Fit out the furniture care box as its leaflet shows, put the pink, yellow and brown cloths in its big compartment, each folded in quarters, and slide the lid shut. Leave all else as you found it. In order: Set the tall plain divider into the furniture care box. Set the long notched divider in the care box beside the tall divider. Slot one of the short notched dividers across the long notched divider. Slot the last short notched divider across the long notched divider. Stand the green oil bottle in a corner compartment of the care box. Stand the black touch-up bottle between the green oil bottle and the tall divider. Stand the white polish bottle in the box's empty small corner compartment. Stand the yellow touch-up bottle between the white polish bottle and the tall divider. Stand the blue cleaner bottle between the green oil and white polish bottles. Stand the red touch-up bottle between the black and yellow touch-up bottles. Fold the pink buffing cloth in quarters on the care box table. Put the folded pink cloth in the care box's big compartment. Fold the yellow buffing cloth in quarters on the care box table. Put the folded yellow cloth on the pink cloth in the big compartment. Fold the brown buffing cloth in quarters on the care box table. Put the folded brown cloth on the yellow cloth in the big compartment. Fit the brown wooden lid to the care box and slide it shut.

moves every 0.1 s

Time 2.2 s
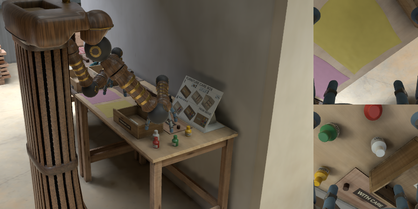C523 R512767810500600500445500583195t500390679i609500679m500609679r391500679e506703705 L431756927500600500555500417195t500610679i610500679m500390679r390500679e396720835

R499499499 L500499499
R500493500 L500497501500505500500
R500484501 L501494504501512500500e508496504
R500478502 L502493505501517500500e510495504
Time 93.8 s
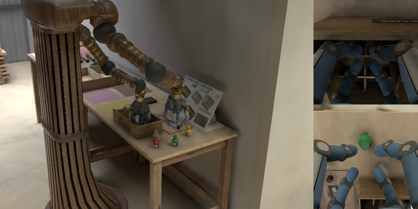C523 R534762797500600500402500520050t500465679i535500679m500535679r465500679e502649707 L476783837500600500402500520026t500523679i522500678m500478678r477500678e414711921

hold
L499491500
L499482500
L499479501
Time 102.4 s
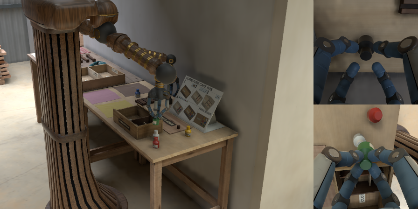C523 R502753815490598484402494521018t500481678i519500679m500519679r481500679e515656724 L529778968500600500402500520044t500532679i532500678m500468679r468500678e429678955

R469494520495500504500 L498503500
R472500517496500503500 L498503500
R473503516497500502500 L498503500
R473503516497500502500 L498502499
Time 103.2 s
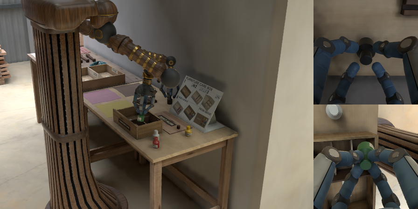C523 R479754829483595473403489522018t500481678i519500679m500519679r481500679e521670748 L529782967500600500402500520044t500532679i532500678m500468679r468500678e430679954

R484501509
hold
hold
hold
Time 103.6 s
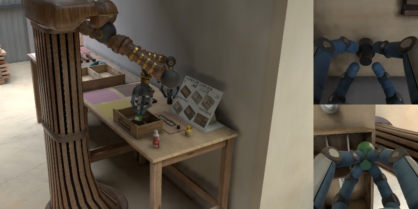C523 R476754830483595473403489522018t500481678i519500679m500519679r481500679e521672752 L529782967500600500402500520044t500532679i532500678m500468679r468500678e430679954

hold
hold
R499500501
hold
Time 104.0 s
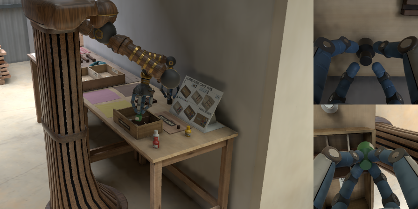C523 R476755830483595473403488522018t500481678i519500679m500519679r481500679e521672752 L529782968500600500402500520044t500532679i532500678m500468679r468500678e430679954

hold
hold
R499505500499501499500 Lt500495500i496500500m500504500r504500500
R499510500
R499512500 Lt500495500i496500500m500504500r504500500
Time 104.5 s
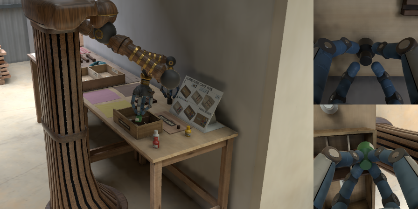C523 R476757830483595472403489523018t500481678i519500679m500519679r481500679e521673753 L529782967500600500402500520038t500528679i529500679m500470679r471500679e430679954

R499512500 Lt500495500i496500500m500505500r504500500
R498511500 Lt500495500i496500500r504500500
R498511500 Lt500495500i496500500m500505500r504500500
R499511500 Lt500495500i495500500m500505500r505500500
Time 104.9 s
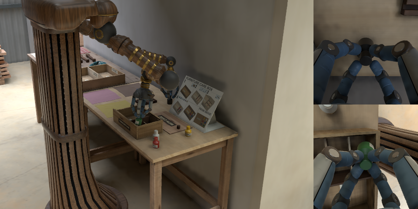C523 R476762830483594472403489523018t500481678i519500679m500519679r481500679e520675753 L529782967500600500402500520027t500522679i525500679m500475679r475500679e430679954

R499512500 Lt500495500i495500500m500505500r505500500
R499511500 Lt500495500i495500500m500505500r505500500
R499510500e496506501 Lt500500499i495500500m500500499r501500500
R498506500 Lt500498499i499500499m500503499r502500499
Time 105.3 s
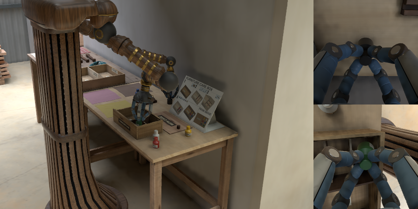C523 R477768830483594472403489523018t500481678i519500679m500519679r481500679e519677753 L529782968500600500402500520022t500519680i520500680m500478680r479500680e430679954

R498502500 Lt500493497i493500496m500509496r508500496
Lt500488494i487500492m500516492r515500492
Lt500486492i483500490m500519489r519500489
hold
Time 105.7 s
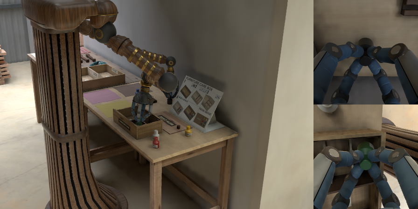C523 R476768830483595472403489523018t500481678i519500679m500519679r481500679e518678753 L529782967500600500402500520019t500517679i519500678m500479679r480499678e430679953

Lm499519490r517501491
Lt500488493
L498498499
hold
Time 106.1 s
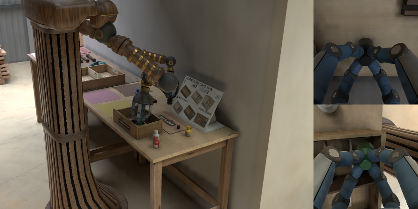C523 R476768830483595472403489523018t500481678i519500679m500519679r481500679e518677753 L529782967500600500402500520019t500517679i519500678m500479679r480499678e430679953

hold
hold
R499500500i481503490m498482490
R499503500
R499505500
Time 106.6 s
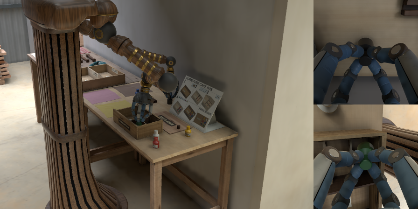C523 R476769830483595472403489523018t500481678i519500679m500519679r481500679e518678753 L529782967500600500402500520019t500517679i519500678m500479679r480499678e430679954

R499505500
R499505500
R498505500 Li484499491m498519490r517502491
R498504500
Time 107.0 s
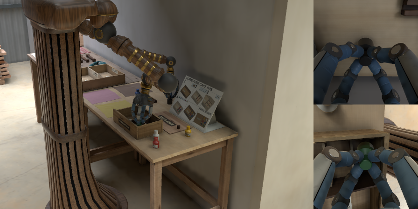C523 R476772830483595472403489523018t500481678i519500679m500519679r481500679e518679754 L529782967500600500402500520019t500517679i519500678m500479679r480500678e430679954

R499504499
R499505499
R499505500
R499505500
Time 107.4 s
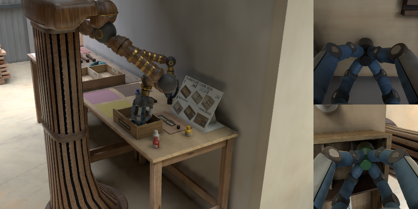C523 R477774830483595472403489523018t500481678i519500679m500519679r481500679e517679754 L529782967500600500402500520019t500517679i519500678m500479679r480500678e430679954

R499505500
R498505500
R498504501t500510495i481502489m500482490r520501489
R499504500
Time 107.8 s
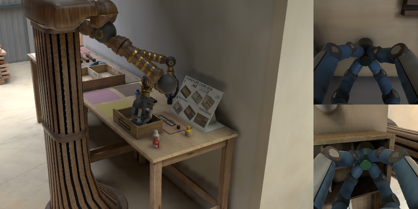C523 R476777830483595472403489523018t500481678i519500679m500519679r481500679e517680754 L529782967500600500402500520019t500517679i519500678m500479679r480500678e430679954

R499505500
R499505500
R498505500
R499505500
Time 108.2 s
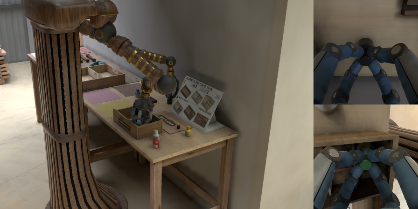C523 R476779830483595472403489523018t500481678i519500679m500519679r481500679e516681755 L529782967500600500402500520019t500517679i519500678m500479679r480500678e430679954

hold
R499500500
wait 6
Rt500506497i488501494m499489495r512501494
Rt500501499i498500499m500498499r502500499
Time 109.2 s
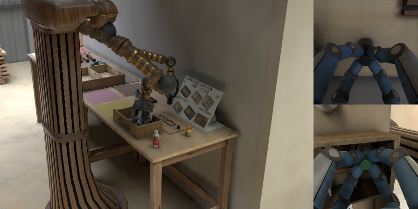C523 R476780830483595472403489523019t500481679i519500679m500520679r481500679e516681755 L529782967500600500402500520019t500517679i519500678m500479679r480500678e430679953

Rt500499500i501500500m500501500r499500500
Rt500499500i501500500m500501500r499500500 Lt500488494i484498492
Rt500498500i501500500m500502500r498500500
Rt500497499i502500499m500502499r498500499
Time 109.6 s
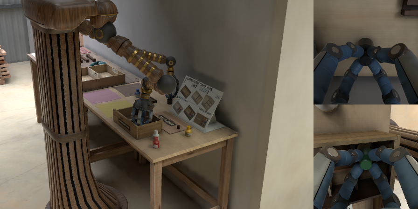C523 R476780830483595472403489523024t500478679i521500680m500522679r478500680e516681755 L529782967500600500402500520019t500517679i519500678m500479679r480500678e430679953

Rt500495500i505500499m500505499r495500499
Rt500497500m500504499
Ri503500500m500502500r497500500
hold
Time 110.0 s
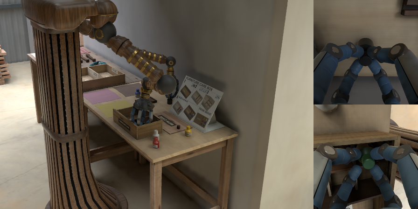C523 R476780830483595472403489523031t500475679i526500679m500525678r474500679e516681755 L529782967500600500402500520019t500517679i519500678m500479679r480500678e430679954

hold
hold
hold
R499497500
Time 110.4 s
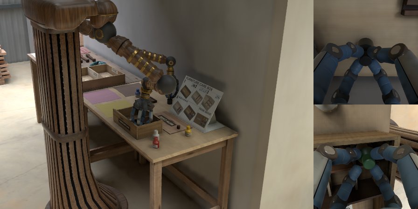C523 R476780830483595472403489523031t500475679i526500679m500525679r474500679e516681755 L529782967500600500402500520019t500517679i519500678m500479679r480500678e430679954

R499494500
R498493500
R498494500
R499494500
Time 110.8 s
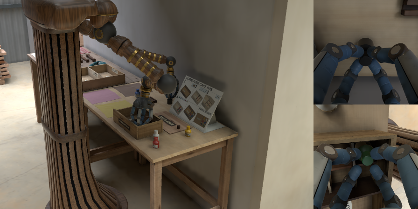C523 R476777830483595472403489523031t500475679i526500679m500525679r474500679e517680754 L529782967500600500402500520019t500517679i519500678m500479679r480500678e430679954

R499494500
R499494500
R499493500
R500488499
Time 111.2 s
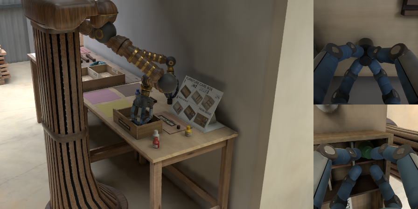C523 R476774830483595472403489523031t500475679i526500679m500525679r474500679e517679754 L529782967500600500402500520019t500517679i519500678m500479679r480500678e430679954

R500484499
R501483500
R502483499501499499500
R507483494505499497500
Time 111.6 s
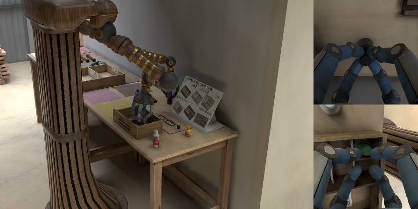C523 R478767830485595474403490522031t500475679i526500679m500525679r474500679e519676752 L529782967500600500402500520019t500517679i519500678m500479679r480500678e430679954

R511483489509499495500
R513483487511499494500
R512485487510499494500
R507491492506500496500
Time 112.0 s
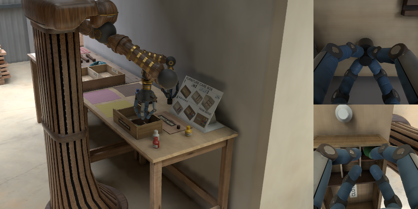C523 R484760825493599488402495519031t500475679i526500679m500525679r474500679e517667737 L529782967500600500402500520019t500517679i519500678m500479679r480500678e430679954

hold
R499499501
R499499502500500500500
R500500499t500497500i503500500m500503500r497500500
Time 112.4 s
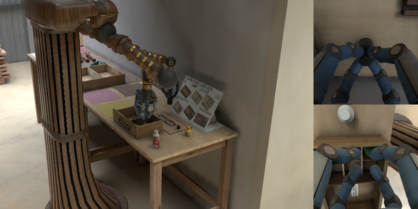C523 R485760825493599489402495520031t500475678i526500679m500525679r474500679e517666735 L529782967500600500402500520019t500517679i519500678m500479679r480500678e430679953

R509503492502500498500
R519505485504500497500
R524506482505500497500e488487472
R524507482505500497500
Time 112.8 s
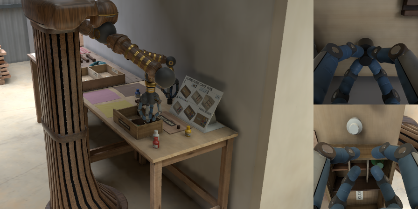C523 R493763819496600495402497519036t500472679i529500679m500528679r472500679e514662727 L529782967500600500402500520019t500517679i519500678m500479679r480500678e430679954

R524507482505500496500
R523507483504501496500
R516510490
R507514496501500499500
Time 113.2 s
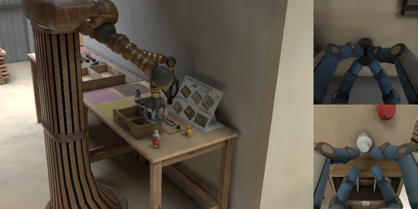C523 R502767814500600500402500520036t500472679i529500679m500528679r472500679e509658718 L529782967500600500402500520019t500517679i519500678m500479679r480500678e430679954

R503516498
R501516499
R500513499
R499511500
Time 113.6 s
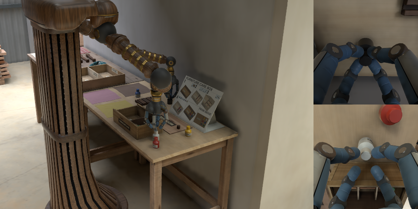C523 R504774813500600500402500520036t500472679i529500679m500528679r472500679e508660718 L529782967500600500402500520019t500517679i519500678m500479679r480500678e430679954

R499510500
R498509500e497508503
R498509500
R499510500
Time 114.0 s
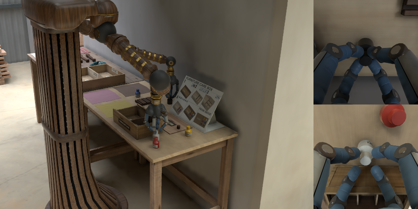C523 R503779813500600500402500520036t500472679i529500679m500528679r472500679e507663719 L529782967500600500402500520019t500517679i519500678m500479679r480500678e430678953

R499510500
R499508501
R498505501
R498501500 Li484499491m499519489
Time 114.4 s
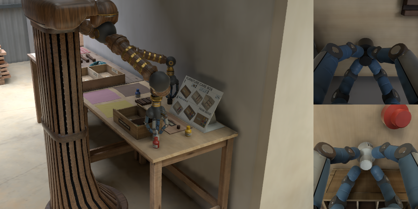C523 R504782814500600500402500520036t500472679i529500679m500528679r472500679e507665720 L529782967500600500402500520019t500517679i519500678m500479679r480500678e430678953

hold
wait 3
Rt500504500i495500500m500496500r504500500
hold
Rt500504500i495500500m500495500r505500500
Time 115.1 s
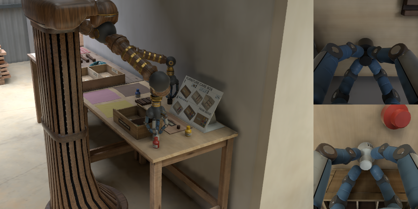C523 R504782813500600500402500520031t500475679i525500679m500526679r474500679e506665720 L529782967500600500402500520019t500517679i519500678m500479679r480500678e430678953

Rt500504500i494500500m500495500r505500500
Rt500504500i495500500m500495500r505500500
Rt500504500i494500500m500495500r505500500
Rt500504501i494500500m500495500r505500500
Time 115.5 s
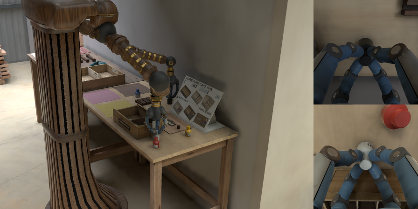C523 R504782813500600500402500520022t500479679i520500680m500521679r479500679e506665720 L529782967500600500402500520019t500517679i519500678m500479679r480500678e430678953

Rt500501500i497500499m500498499r502500499
Rt500505497i491500495m500492495r509500495
Rt500509494i485500490m500485491r515500491
Rt500511493i482500488m500482489r519500489
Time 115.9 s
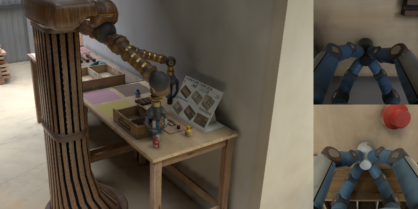C523 R504782813500600500402500520019t500481679i519500679m500519679r480500679e506665720 L529782967500600500402500520019t500517679i519500678m500479679r480500678e430678953

Ri482500490r518500490
Rm499483491
Rm499484491
hold
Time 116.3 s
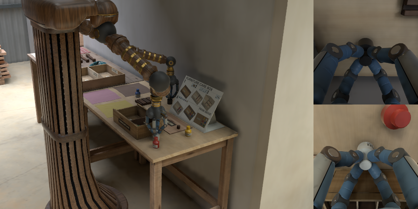C523 R504782813500600500402500520018t500481678i518500679m500519678r480500679e506665720 L529782967500600500402500520019t500517679i519500678m500479679r480500678e430678953

hold
R499492500
R499484500
R498481500
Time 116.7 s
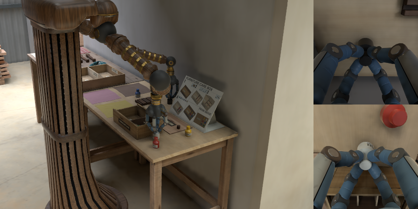C523 R504778813501600500402501520018t500481678i518500679m500519678r480500679e507663719 L529782967500600500402500520019t500517679i519500678m500479679r480500678e430678953

R498480501
R499471501
R498462501e506482495
R498457502e506481495
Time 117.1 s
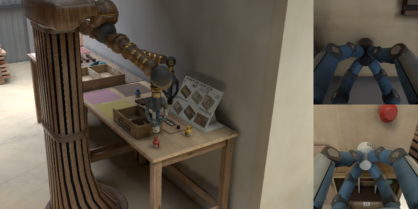C523 R503764814501600500402501520018t500481678i518500679m500519678r480500679e509657717 L529782967500600500402500520019t500517679i519500678m500479679r480500678e430679953

R497459504
R495472511501500497500
R494486520501500493500
R493493524501500491500
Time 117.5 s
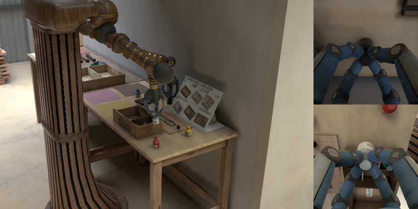C523 R502754820507600501402507520018t500481678i518500679m500519678r480500679e511654718 L529782967500600500402500520019t500517679i519500678m500479679r480500678e430679954

R493494524501500491500
R492493524501500491500
R492494523501500491500
R492498522501500492500
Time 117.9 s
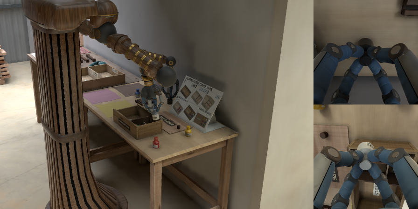C523 R500752830520598503404519520018t500481678i518500679m500519678r480500679e515661729 L529782967500600500402500520019t500517679i519500678m500479679r480500678e430679954

R492502521501500493500e505521526
R492504520500500494500e503522526
R492504520500500495500
R492504521501500495500i483501490m499484492
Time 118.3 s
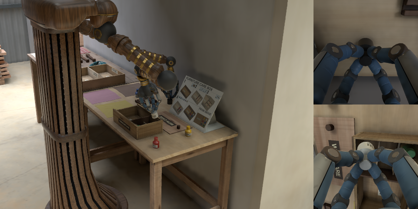C523 R497753839528596504406527521018t500481678i518500679m500519678r480500679e517670740 L529782967500600500402500520019t500517679i519500678m500479679r480500678e430678953

R492504519501501495500
R494502512
R497500504500500498500
hold
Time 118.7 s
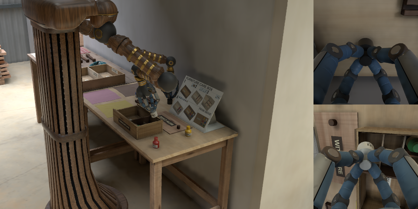C523 R495755843532595504407530521018t500481678i518500679m500519678r480500679e517675747 L529782967500600500402500520019t500517679i519500678m500479679r480500678e430679953

hold
hold
hold
R499504500
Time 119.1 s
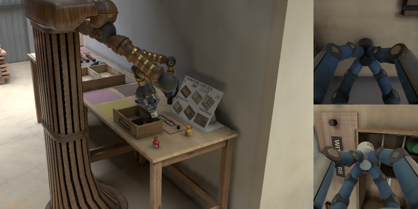C523 R496755843532595505407530521018t500481678i518500679m500519678r480500679e517675747 L529782967500600500402500520019t500517679i519500678m500479679r480500678e430679953

R499510500
R499512500
R499511500
R499511500
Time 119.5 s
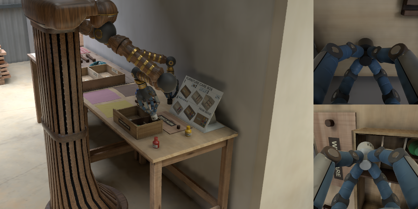C523 R496760843532595504407531521018t500481678i518500679m500519678r480500679e517676747 L529782967500600500402500520019t500517679i519500678m500479679r480500678e430679953

R499512500
R499512500
R499511500
R499511500
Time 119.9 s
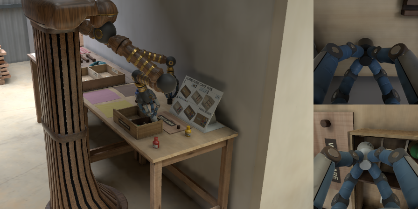C523 R496766843532595504407531521018t500481678i518500679m500519678r480500679e516677747 L529782967500600500402500520019t500517679i519500678m500479679r480500678e430679953

R499511500e497505500
R499506500e497504499
hold
hold
hold
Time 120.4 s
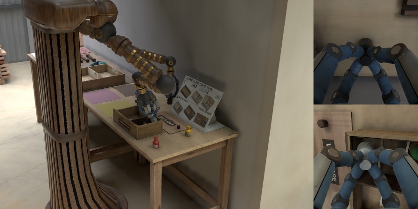C523 R496768843532595505407530521018t500481678i518500679m500519678r480500679e515679747 L529782967500600500402500520019t500517679i519500678m500479679r480500678e430678953

R498501500
R498503500 Lt499488493i484500491m499518490r517501490
R499504500
R499505500
